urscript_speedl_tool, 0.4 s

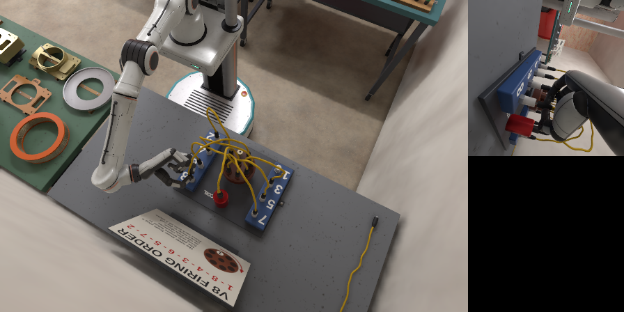R -156 1011 318, 86 37 -35, 41 -10 91, 1, tips 23 50 154, 27 81 156, 9 64 89, -14 61 79, -31 60 72. Base. Camera 1129, -1 93 37, 100 1 0

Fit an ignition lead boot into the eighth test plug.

speedl(in_tool([0.022, -0.005, 0.010, -0.02, 0.00, 0.07]), a=5)
rq_move(254)
set_thumb([0.000, 0.000, 0.000])
set_index([0.000, 0.000, 0.000])
set_middle([0.000, 0.000, 0.000])
set_ring([0.000, 0.000, 0.000])
set_little([0.000, 0.000, 0.000])
set_base([0.000, 0.000, 0.000])
